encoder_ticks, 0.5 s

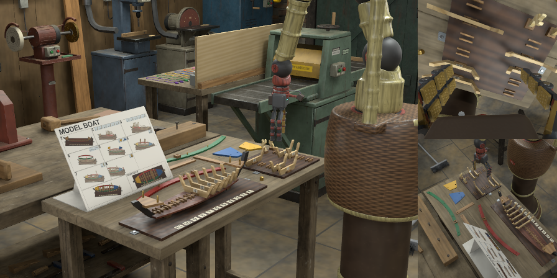R joints 7 17 43 103 3 16 -31, 466 -47 118, -1 1 -100, 37 -93 -2, 117. Torso joints 413. Camera -837 1945 828, 62 -73 -29, -77 -64 0
2125,2243,2541,3225,2081,2234,1693,117,413

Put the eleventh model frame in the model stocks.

2253,2305,2544,3169,2061,2221,1802,117,413
